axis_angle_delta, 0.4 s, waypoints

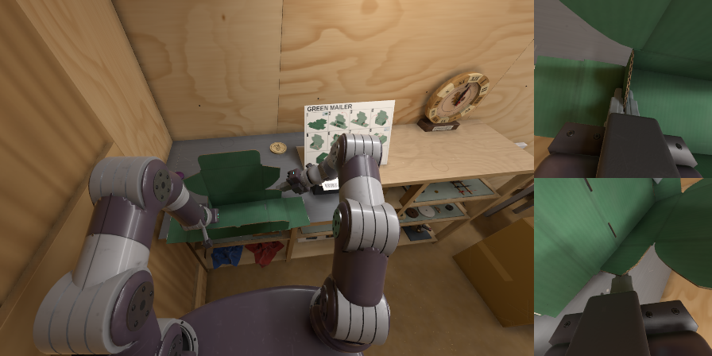R 531 -167 951, 28 72 -64, 27 58 77, 0. L 469 124 923, 53 -4 -85, -8 -100 0, 6. Base. Camera 19 -16 1613, 65 -13 -75, -19 -98 0

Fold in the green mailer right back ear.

right position: -5.3 2.5 0.1; rotation: 0.02 -0.05 1.00 1.3; gripper: 0.0
left position: 0.0 0.0 -0.4; rotation: -0.19 -0.98 0.03 0.9; gripper: 0.0
base: 0.0 0.0 0.0
